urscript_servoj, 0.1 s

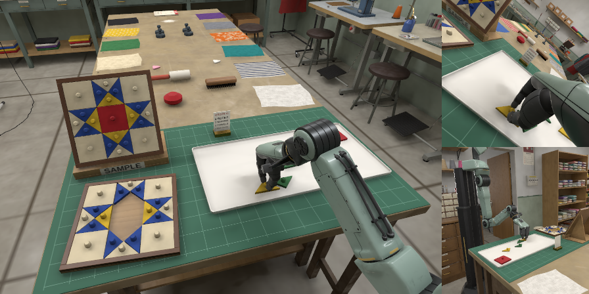R joints 17 -2 125 -6 -87 8, 515 -136 32, -1 0 -100, 89 -45 0, 2, tips 19 40 149, 21 71 151, 8 52 90, -14 49 80. Torso joints 653. Base. Camera 245 339 583, 53 -57 -63, -73 -69 0
servoj([0.2965, -0.0288, 2.1796, -0.1077, -1.5171, 0.1443])
rq_move(250)
set_thumb([0.019, 0.040, 0.149])
set_index([0.021, 0.071, 0.151])
set_middle([0.008, 0.052, 0.090])
set_ring([-0.014, 0.049, 0.080])
set_torso([0.653])
set_base([0.000, 0.000, 0.0000])

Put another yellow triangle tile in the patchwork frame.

servoj([0.2964, -0.0295, 2.1786, -0.1079, -1.5153, 0.1448])
rq_move(255)
set_thumb([0.019, 0.042, 0.148])
set_index([0.021, 0.069, 0.150])
